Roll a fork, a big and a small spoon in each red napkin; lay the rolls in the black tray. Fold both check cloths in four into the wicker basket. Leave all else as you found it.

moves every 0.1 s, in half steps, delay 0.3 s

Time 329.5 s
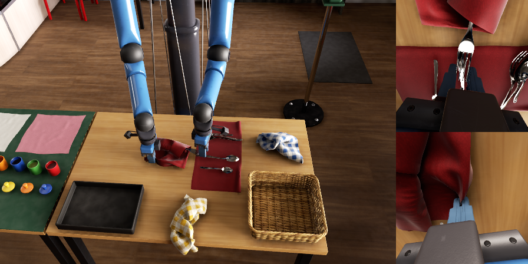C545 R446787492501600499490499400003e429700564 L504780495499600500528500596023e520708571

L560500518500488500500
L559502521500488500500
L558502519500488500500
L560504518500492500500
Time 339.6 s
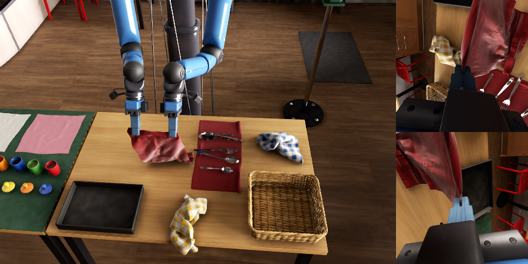C545 R439729477495585447492447415003e425707581 L474729474493585447509553584004e512707571

R501428477476502504500 L513428476475498500500
R499428478476502504500 L511428477475498500500
R497426478476502504500 L509428477478498501500
R497428478476502504500 L509428477478498501500
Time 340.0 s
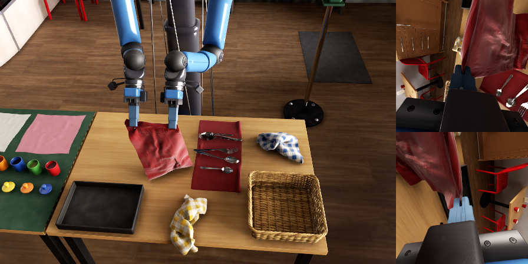C545 R441711472495572431493431428003e426707580 L476711468492572431507569572004e513707571

R495436481480502503500 L507436480479498499500
R494446485484502502500 L508448484483498498500
R495460489488502503500 L507460488487498499500
R496474493490502502500 L508474492492498500500
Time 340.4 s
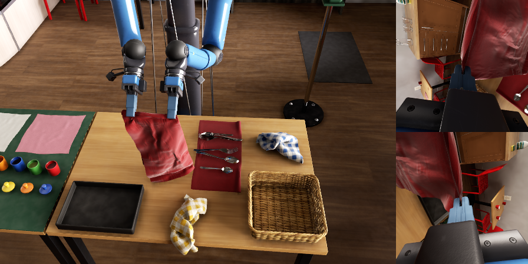C545 R441696467493560420494420441003e427706578 L476696464491560420506580560004e512706569

R495486495 L507486494
L507496496498498499500
hold
hold
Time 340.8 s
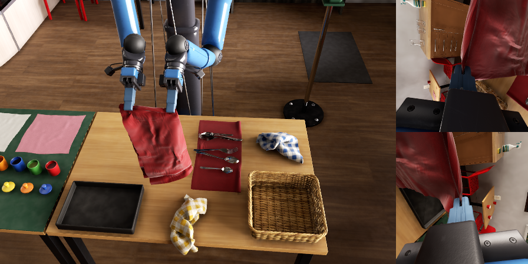C545 R441689466493554416494416446003e428705576 L476690462490555417505584555004e511705568

hold
hold
hold
hold
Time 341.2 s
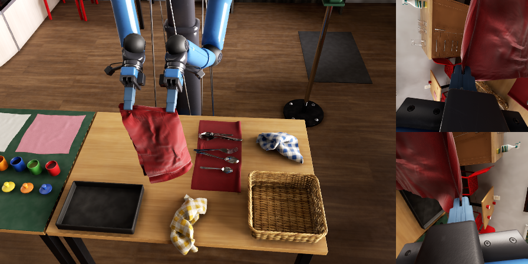C545 R441689466493554416494416446003e428705576 L476690462490554417505584554004e511705568

hold
hold
hold
hold
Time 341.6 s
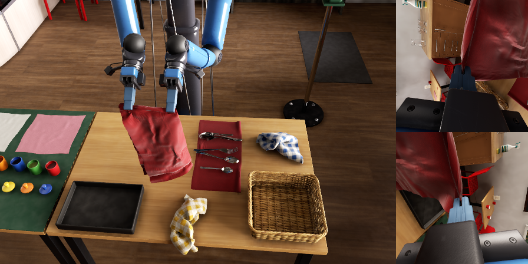C545 R441689466493554416494416446003e428705576 L476690462490554417505584554004e511705568

hold
hold
hold
hold
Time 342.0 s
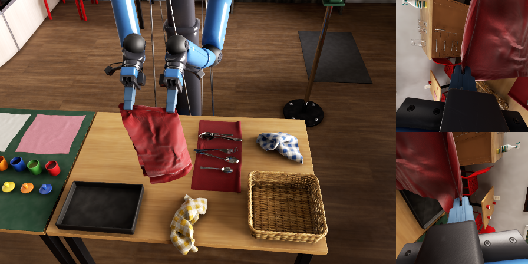C545 R441689466493554416494416446003e428705576 L476690462490554417505584554004e511705568

hold
hold
R487514499 L500512498
R482528500 L494526499
R476542502 L488540501
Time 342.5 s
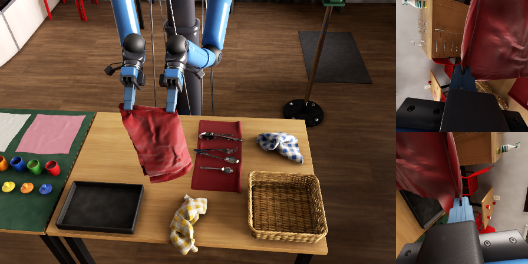C545 R441689466493554416494416446003e428705576 L476690462490554417505584554004e511705568

R472552505 L482552502
R476556510500502502500 L481556505
R481558517502502501500 L484556510
R490558525504502501500 L490558517504498499500
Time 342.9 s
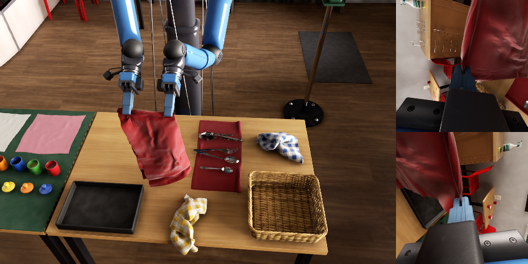C545 R438696466493554416494416446003e426707580 L473696462490554417505584554004e511706570

R496556534506502501500 L495558524506500499500
R501552539508500500500 L502556533506500499500
R502550541508500500500 L505552536508500498500
R502550543510500500500 L504550540510500500500
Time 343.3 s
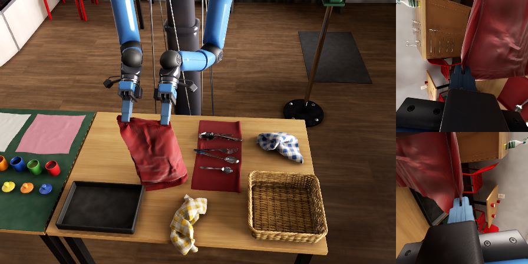C545 R435708470492556417494417444003e424709588 L470708465491556417505583555004e513708575

R502550543512500499500 L504550542510498500500
R503550545512500499500 L506550542512498497500
R503548545512500499500 L504548544514500497500
R503548545515500501500 L505548546514500499500
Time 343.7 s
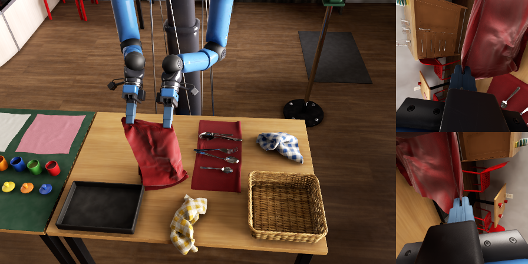C545 R436719480493561421494421439003e422711597 L470719474491561421506580560004e516710582

R503548547515500501500 L507548546512500499500
R505548546512500499500 L506548544512500499500
R503548547512500499500 L504548544514500499500
R501548547514500499500 L505548546514500497500
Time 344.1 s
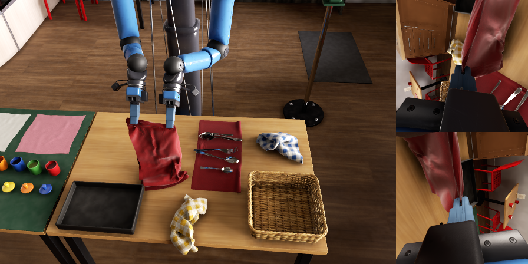C545 R437729489493569428494427432003e420712605 L471729483492568427507573568004e520711588

R503548547514500499500 L505548546514498497500
R503548547515502501500 L505548546514498499500
R503550547515500501500 L505550546514500499500
R503548547514500499500 L505548546514500499500
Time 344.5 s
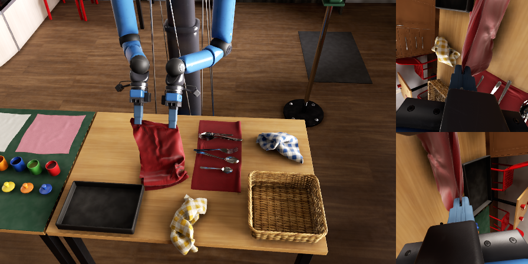C545 R438740501494576435493435425003e417711613 L472740495493575434507566575004e524712595

R503548547514500499500 L507548546514500499500
R503548547515500501500 L505548546514500499500
R503550549515500501500 L505550548514500499500
R503550547514500499500 L505548546516500496500
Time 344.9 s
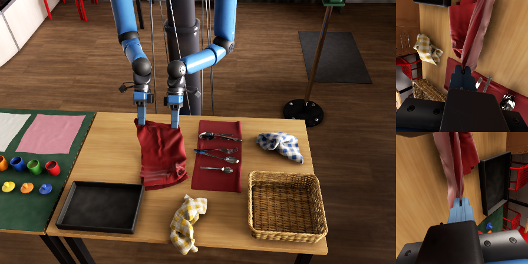C545 R439750510495582443492443419002e415711619 L473750504493581442508558581004e528712600

R503550547514500499500 L505548546516500496500
R503548547514500499500 L505548546514500499500
R502548549515500501500 L505548548514500499500
R502548549516500500500 L505548548516500498500
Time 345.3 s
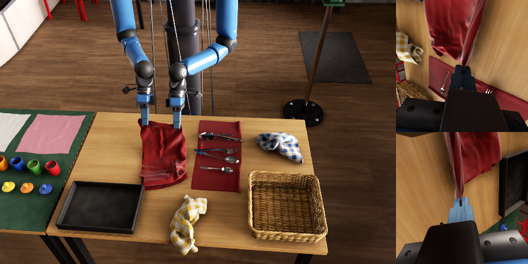C545 R440759519496587450492450414002e413710622 L474759513495586450509550586004e530711602

R503548549516500498500 L505548548516500498500
R503548549514500499500 L505546548516500498500
R502546551516500500500 L506546550516500498500
R502542553518500500500 L506544552518500498500
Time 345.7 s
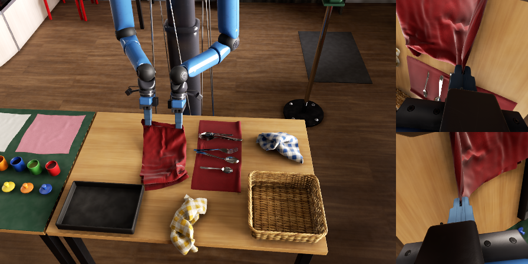C545 R441769529496591460491459409002e411710626 L475769523495591459509541591004e533711605

R502542553518500500500 L506540552518500498500
R502538549516500498500 L505536548516500498500
R502530543514500499500 L506530542514500499500
R501522531510500500500 L505522530512500499500
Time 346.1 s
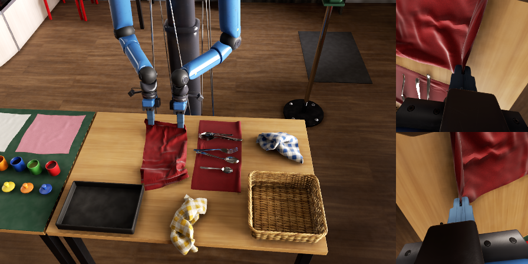C545 R442778540497595470491470405002e409709628 L476778534497595470510530595004e535711606

R501516520508500500500 L503516520508500498500
R499510513 L503510512
hold
L502502501502500500500
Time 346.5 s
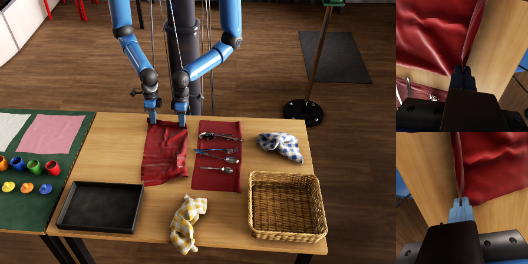C545 R443783548499598478490478403002e408708630 L477784542497598479510521597004e537711607

hold
R499502502500500502514 L502502501502500500514
R499504506502500501500 L501502506
R500506510 L502502510502498500500
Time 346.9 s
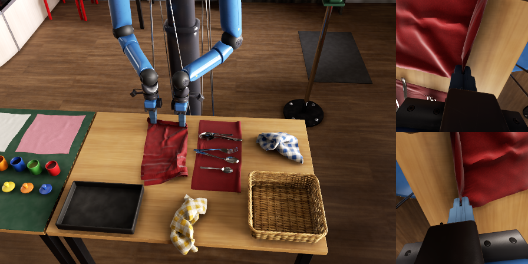C545 R443784549499598480490480403002e408708630 L477784543497598480510520597004e537710607

hold
R499502504502500500512 L501502506502500500515
R501504512506500499500 L501504514506502499500
R501506522510500500500 L501506522510500498500
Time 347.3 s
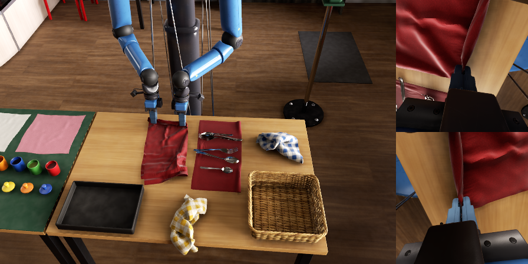C545 R443785550498598481490481402017e407708630 L478785544498598481509519598015e537710607

R502506526510500500500 L500506527510500500500
R502504526508500500500 L502504526508500500500
R503502528508500500500 L503502528508500500500
R503502528508500500500 L503500528508500500500
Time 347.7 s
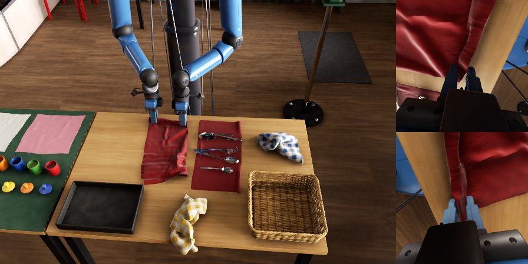C545 R443786553499599486490486402019e407708630 L478786548499599486510514599019e537710607

R502502526508500498500 L503502528508500498500
R502500524508500498503 L502500526508500498500
R499490515506500501500 L505484513508500500500
R497478505504500501506 L510466500506500501504
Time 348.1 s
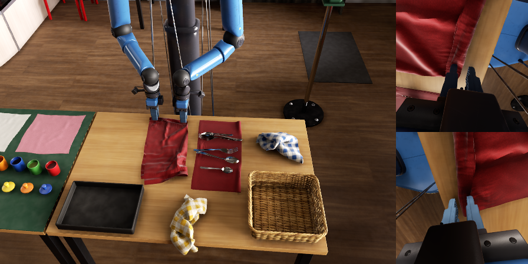C545 R444787559499600492490492401019e406708631 L479786554499600492510508599019e539710608

R496466499504500499500 L520450487506500501500
R493458496506500499510 L527442477506500499505
R486456491 L538456460504500499500
R478460487504500499512 L544478442502500500500
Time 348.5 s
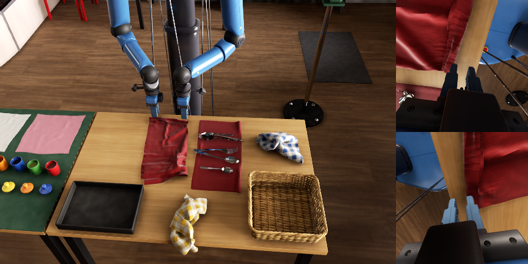C545 R444783562499600496490496401019e405707632 L480781556499600497510503599019e540710609

R469472483 L546492435
R466480477502500501500 L546496433
R461488476 L546498433
R459492475500500500503 L546500433
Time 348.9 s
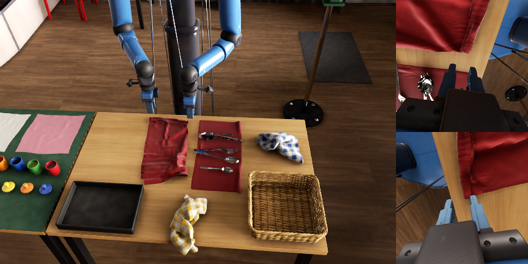C545 R440774560501600499490499400031e408707633 L489773545499600500510500599024e536710611

R460492472 L546500433
R460492472 L546498433
R459494475 L546498433
R459494475500500502504 L546498433500500498503
